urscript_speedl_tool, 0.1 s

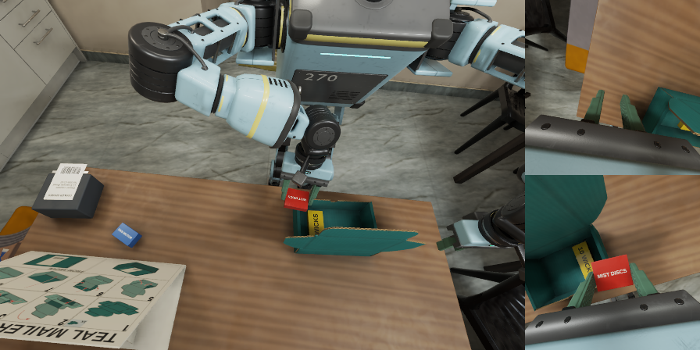R 116 566 249, -7 94 -33, -98 -1 19, 59. L 481 567 129, 1 100 -1, -100 1 2, 30. Base. Camera 1497, 4 87 48, 100 -4 0

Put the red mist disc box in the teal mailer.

speedl(in_tool([0.019, -0.213, 0.024, 0.05, 0.00, -0.21]), a=5) # right
rq_move(127) # right
speedl(in_tool([0.000, 0.000, 0.000, 0.00, 0.00, 0.00]), a=5) # left
rq_move(186) # left
set_base([0.000, 0.000, 0.00])
